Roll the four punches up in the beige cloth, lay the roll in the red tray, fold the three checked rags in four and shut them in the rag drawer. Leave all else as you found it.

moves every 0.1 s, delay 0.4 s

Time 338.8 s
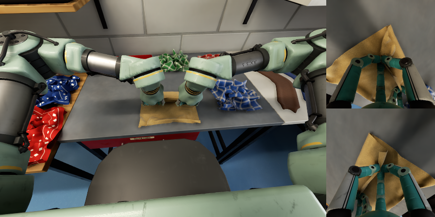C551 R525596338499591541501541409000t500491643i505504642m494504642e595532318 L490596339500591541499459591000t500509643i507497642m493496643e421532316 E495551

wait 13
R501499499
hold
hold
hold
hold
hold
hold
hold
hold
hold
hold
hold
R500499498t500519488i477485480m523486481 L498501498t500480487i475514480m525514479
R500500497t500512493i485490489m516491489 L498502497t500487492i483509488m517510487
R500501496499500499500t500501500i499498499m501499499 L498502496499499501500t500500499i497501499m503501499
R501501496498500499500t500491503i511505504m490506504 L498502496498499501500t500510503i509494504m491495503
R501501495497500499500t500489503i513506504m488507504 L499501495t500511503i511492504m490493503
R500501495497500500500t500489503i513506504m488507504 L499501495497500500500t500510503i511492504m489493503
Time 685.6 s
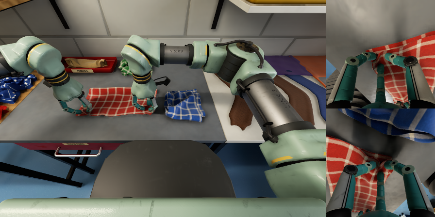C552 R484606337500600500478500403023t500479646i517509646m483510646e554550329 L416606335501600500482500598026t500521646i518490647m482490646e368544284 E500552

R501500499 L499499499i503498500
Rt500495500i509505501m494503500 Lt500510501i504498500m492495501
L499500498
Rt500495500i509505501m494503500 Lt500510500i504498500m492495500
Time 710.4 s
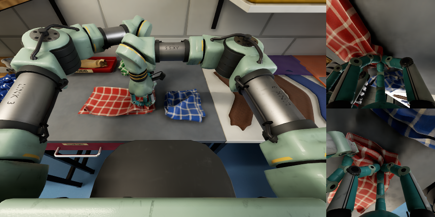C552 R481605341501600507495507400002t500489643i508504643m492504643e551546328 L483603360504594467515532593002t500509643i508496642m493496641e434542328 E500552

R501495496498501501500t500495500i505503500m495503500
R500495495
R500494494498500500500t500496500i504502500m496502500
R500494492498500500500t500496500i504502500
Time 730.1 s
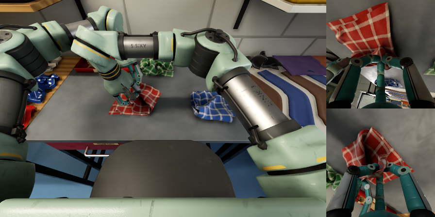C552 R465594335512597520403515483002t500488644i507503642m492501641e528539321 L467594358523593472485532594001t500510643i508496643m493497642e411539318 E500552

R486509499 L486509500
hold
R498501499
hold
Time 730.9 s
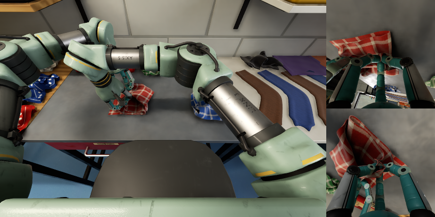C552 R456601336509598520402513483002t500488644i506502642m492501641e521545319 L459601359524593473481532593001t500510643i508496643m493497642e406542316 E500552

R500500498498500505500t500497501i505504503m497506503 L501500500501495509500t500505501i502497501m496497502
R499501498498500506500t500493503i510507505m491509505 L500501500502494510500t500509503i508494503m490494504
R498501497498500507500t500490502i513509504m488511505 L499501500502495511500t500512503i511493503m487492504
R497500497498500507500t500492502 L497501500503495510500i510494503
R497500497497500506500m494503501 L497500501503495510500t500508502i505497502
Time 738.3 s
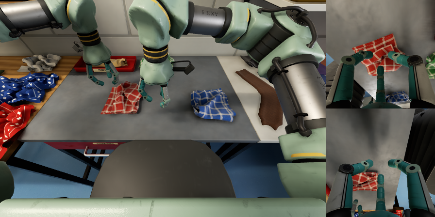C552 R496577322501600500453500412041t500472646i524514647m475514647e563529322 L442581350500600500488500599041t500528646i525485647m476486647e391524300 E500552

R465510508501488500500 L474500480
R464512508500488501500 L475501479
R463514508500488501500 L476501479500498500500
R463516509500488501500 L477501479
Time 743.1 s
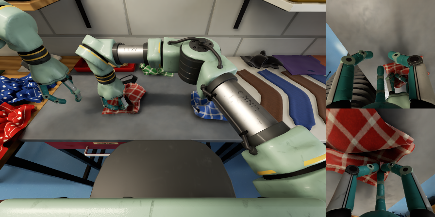C552 R455602332500600501496501400008t500487643i510505642m490505643e525541319 L415583329500600499482501598041t500528646i525485647m476486647e370530276 E500552

Rt500489504i511507505m489507504
R501503499t500491504i510506505m491506504
Rt500491504i510506505m491506505
Rt500499501i501501501m500500501
R501504499t500510496i489494495m512493495
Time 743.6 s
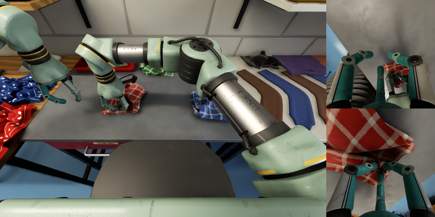C552 R455602332500600501496501400018t500482645i514508644m485508644e525541319 L415583329500600499482501598041t500528646i525485647m476486647e370530276 E500552

R501503499t500518491i479488487m521488487
Rt500517492
R501501498t500515492i483490488m518490487
Rt500513494i484491490m516491490
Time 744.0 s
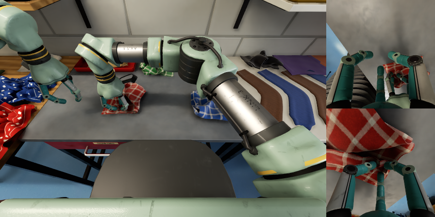C552 R455602332500600501496501400018t500482645i514508644m486508645e525541319 L415583329500600499482501598041t500528646i525485647m476486647e370530276 E500552

R501502498t500512494i486492491m515492490
Rt500511495i487492492m514492492
Rt500509496i488493493m512493493
R501503498t500508497i490494495m510494495
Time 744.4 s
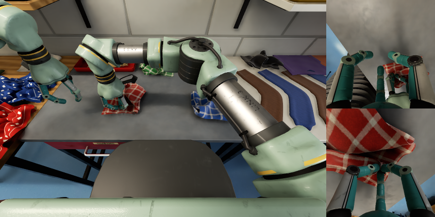C552 R456602332500600501496501400003t500489643i507504641m492505642e525541319 L415583329500600499482501598041t500528646i525485647m476486647e370529276 E500552

Rt500513493i484491489m516491489
Rt500514493m517490488
R501503498t500519489i478487483m523487482
Rt500520488i476486481m524486481
Rm524486480
Rt500520487
hold
R501502498
hold
R501503498
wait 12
R503490498 L504500499501500501500
R505477498 L507500499t500501500i501500500m499500500
R508469498500499501500 L510501499
R510467497 L512501499
R512471497 L513501500
R513475496499500500500 L513502500m500499500
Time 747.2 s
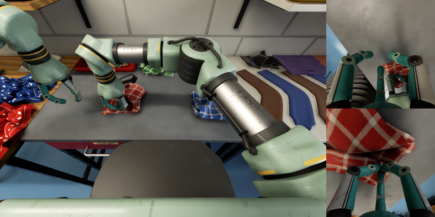C552 R456601332501600500496500400002t500489643i507504642m493504642e525540319 L416583329500600500482500598041t500528646i525485647m476486647e371530276 E500552

R515480497 L514502500
R518483496 L515503499
R522484495 L516503500
R526485495 L517503500t500501500m499500500
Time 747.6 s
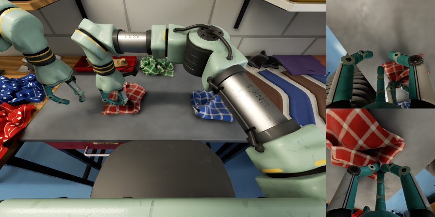C552 R459591331499600501497501400002t500489643i507504642m493504642e529533319 L419584329500600500482500598042t500529646i525485647m475486647e372529278 E500552

R529487495 L517503500
R530488495 L518504500
R531490494 L518504499
R532492494 L518504499
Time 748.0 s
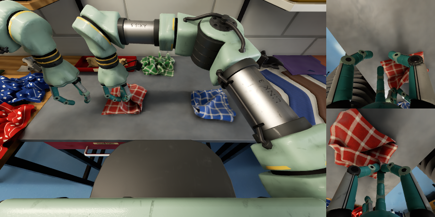C552 R464586330500600500496500400002t500489643i507504642m493504642e536529320 L424585329500600500482500598042t500529646i525485647m475485647e374529282 E500552

R531494494 L517503499
R530496494 L517504500
R529499495 L516504500
R528501495 L516504500
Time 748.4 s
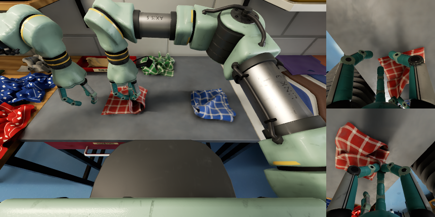C552 R474583329500600500496500400002t500489643i507504642m493504642e545527322 L429587330499600500482500598043t500530646i525485647m474485647e376530285 E500552

R528503495 L516503499
R528505495e526509502 L516503499
R529507495 L516503499
R529509495 L516504499
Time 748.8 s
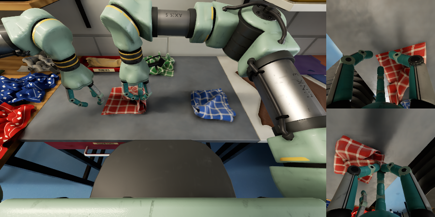C552 R483582328500600500496500400002t500489643i507504642m493504642e555527322 L434589330500600500482500598043t500530646i525485647m474485647e379530289 E500552

R529511495 L515504499
R527512495 L515504499
R519509496
hold
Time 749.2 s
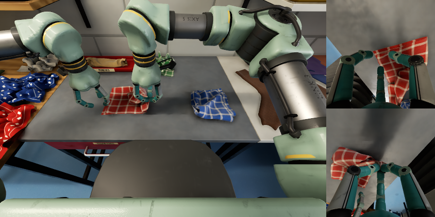C552 R492584326500600500496500400002t500489643i507504642m493504642e564530323 L439590330500600500482500598043t500530646i525485647m474485647e381531292 E500552

R504501499 L503499499
L501499499
hold
hold
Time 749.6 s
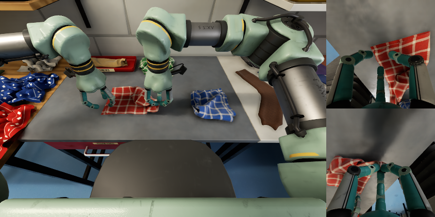C552 R500588325500600500496500400002t500489643i507504642m493504642e570532323 L443592330500600500482500598043t500530646i525485647m474485647e383531295 E500552

hold
L505507500500499500500
L509516501
L512523501
L512524501
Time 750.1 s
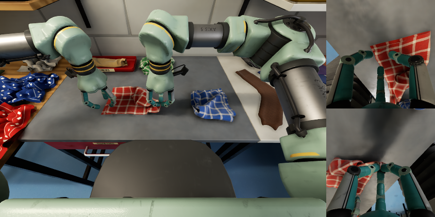C552 R500588325500600500496500400002t500489643i507504642m493504642e571532323 L444592330500600500482500598043t500530646i525485647m474485647e383531295 E500552

L509517500
hold
hold
hold
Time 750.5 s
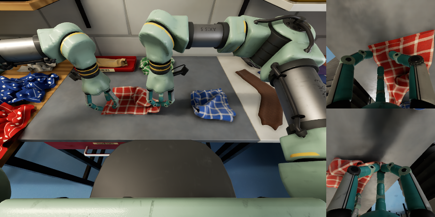C552 R500588325500600500496500400002t500489643i507504642m493504642e571532323 L446597331500600500481500598043t500530646i525485647m474485647e385535298 E500552

hold
L501500499
L501501499
L501503499
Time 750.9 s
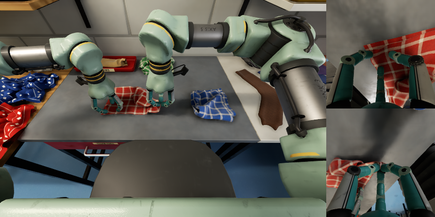C552 R500588325500600500496500400002t500489643i507504642m493504642e570532322 L448601331500600500481500598043t500530646i525485647m474485647e386536298 E500552

L501504499
L500505499
Li500499500
L500504499i500499500
L500503499
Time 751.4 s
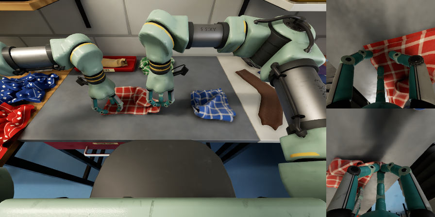C552 R500588325500600500496500400002t500489643i507504642m493504642e570532323 L448601331500600500481500598043t500530646i526486647m474485647e386537299 E500552

Lt500497499i496502499m504502499
Lt500490497i487507496m512507496
Lt500484494i479512491m520512491
Lt500484494i480511490m520512490
L501501498t500487495i485509492m516509492
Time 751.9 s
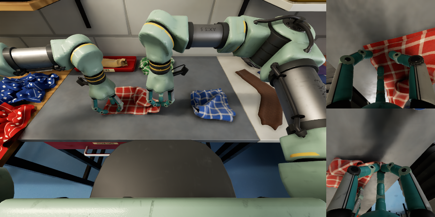C552 R500588325500600500496500400002t500489643i507504642m493504642e570532323 L448601331500600500481500598043t500530646i526486646m475485646e385537299 E500552

L501501499t500496500i496502500m504502500
L501502499t500514507i518489510m482489510
L501502499i522486510m478486510
L501499499t500517506i518489507m484490506
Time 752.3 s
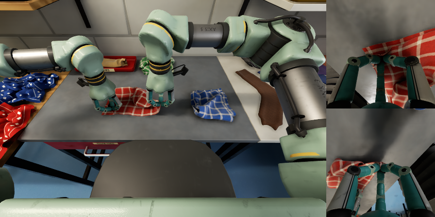C552 R500588325500600499496499400002t500489643i507504642m493504642e570532323 L447603331500600500481500598000t500512640i506497637m494498637e385537299 E500552

Lt500514505i516490506m486492505
L500502499t500512503i514491505m488493504
Lt500511502i512492504m489493504
Lt500509501i511492504
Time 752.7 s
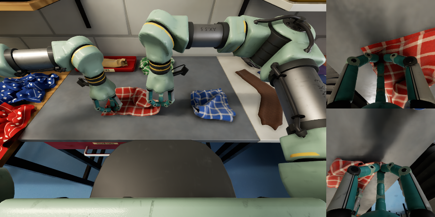C552 R500588325500600500496500400002t500489643i507504642m493504642e570532323 L448602331500600501481499598022t500520644i516491644m483491644e385537299 E500552

Lt500505500i511493503m490494503
Lt500499500i501499501m499499501
Lt500489497i489507496m511507496
Lt500479493i477514488m523514488
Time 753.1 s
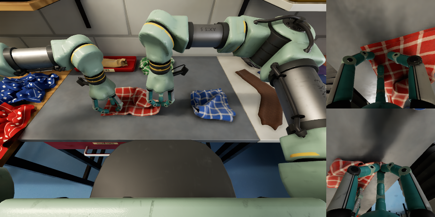C552 R500588325500600500496500400002t500489643i507504642m493504642e570532323 L448602331500600501481499598036t500529646i522487646m479488646e385537299 E500552

L500503498t500475489i471517481m529517481
Lt500481491i478513485m522512485
L501500499t500491497i488506494m512506494
L501501499t500497500i495503499m506502499
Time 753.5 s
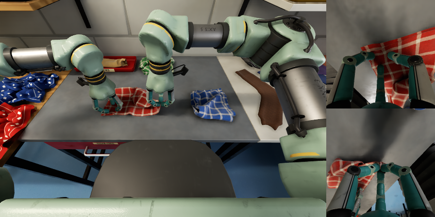C552 R500588325500600500496500400002t500489643i507504642m493504642e570532323 L447602331500600500481500598017t500520643i513492642m488493642e385537299 E500552

L501502499t500500501i499500501m502499501
L500503499t500501502i500499502m500498502
Lt500502503i502498503m498498503
Lt500504503i503498503m497497503
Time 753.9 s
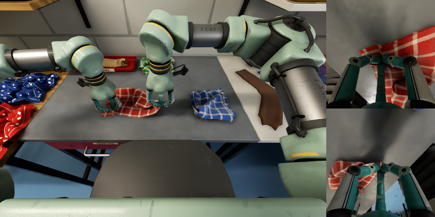C552 R500588325500600500496500400002t500489643i507504642m493504642e570532323 L448602331500600500481500598004t500513642i508496640m492497640e386537299 E500552

Lm496497503
Lt500505503
Lt500506503i506497503m494496503
Lt500508504i508495504m491495504
Lt500509504i509495504m490494504
L501503499t500510504i510494504m489494504
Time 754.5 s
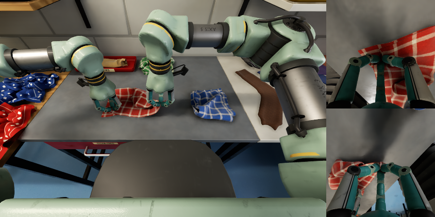C552 R500588325500600500496500400002t500489643i507504642m493504642e570532323 L447602331500600501481499598006t500513643i509495643m492495643e385538299 E500552

Lt500511504i511494504m488494504
L500503499t500511504i511494504m488494504
Lt500511504i511493504m488494504
Lt500503502i502499502m497499502
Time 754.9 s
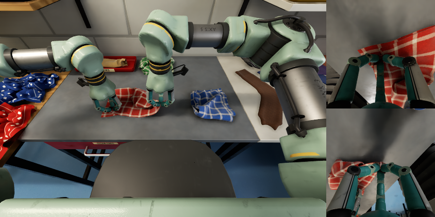C552 R500588325500600500496500400002t500489643i507504642m493504642e570532323 L447602331500600501481499598013t500515644i512493644m488492644e385537299 E500552

Lt500495498i493504497m507505497
L500504499t500488495i484509492m516510492
L500503498t500484492i480511488m520512488
Lt500483491i479512485m521512485
